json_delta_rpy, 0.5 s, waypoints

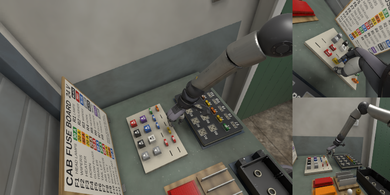R 491 -439 79, -1 0 -100, 100 0 -1, 9, tips 12 24 104, 13 54 105, 5 36 62, -8 34 55. Base. Camera 619 -99 737, -7 -64 -77, -93 32 -19

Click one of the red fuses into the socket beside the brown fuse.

{"arm": {"position": {"x": 73.1, "y": 40.9, "z": -13.3}, "rotation": {"roll": 0.1, "pitch": -0.5, "yaw": 1.3}, "grip": 0.10, "thumb": {"thumb_x": 0.1, "thumb_y": -0.2, "thumb_z": -0.5}, "index": {"index_x": -0.1, "index_y": 0.7, "index_z": -0.5}, "middle": {"middle_x": 0.3, "middle_y": 0.8, "middle_z": -0.3}, "ring": {"ring_x": 0.0, "ring_y": 0.4, "ring_z": -0.4}}, "base": {"forward": 0.0, "left": -0.1, "turn_left": 0.0}}
